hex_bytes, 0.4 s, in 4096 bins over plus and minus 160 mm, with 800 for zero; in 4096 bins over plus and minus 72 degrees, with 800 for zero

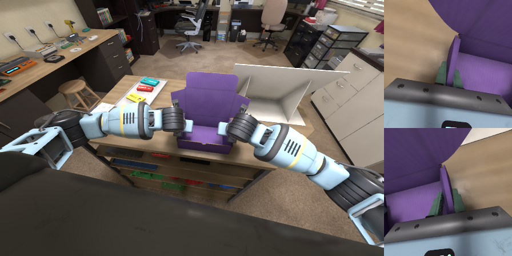R 163 467 354, 7 83 55, 98 3 -17, 23. L -44 481 387, 8 85 52, 99 0 -15, 9. Base. Head 12 51. Camera 503, 0 78 63, 100 0 0

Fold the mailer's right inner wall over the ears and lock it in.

8147F97EE7FD8017FDE0E800800800800800800F52800800800800800
